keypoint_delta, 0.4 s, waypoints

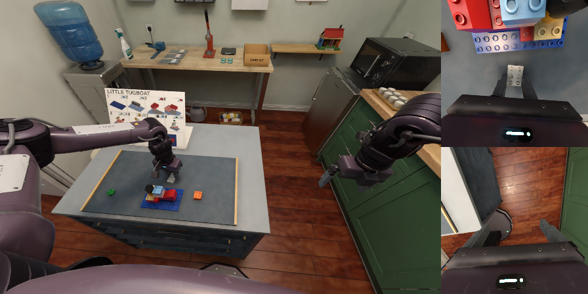R 390 463 246, 0 100 0, 99 0 -16, 110. L -225 644 394, 0 100 0, -96 0 26, 31. Base. Camera 669, 0 75 67, 100 0 0

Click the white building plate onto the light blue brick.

R500500500500500499500500499 L498446489529500483471500516 B500500500
